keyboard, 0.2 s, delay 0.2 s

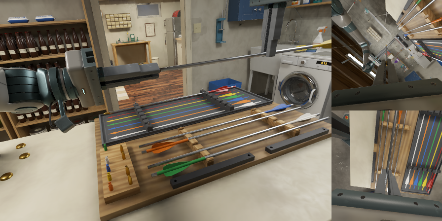R 280 89 539, 0 100 0, -35 0 94, 8. L -36 94 421, 94 0 35, -22 79 57, 7. Base. Camera 373, -3 42 91, 100 7 0

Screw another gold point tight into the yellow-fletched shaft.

R> f1 x8 L> a1 i24 j9 x6
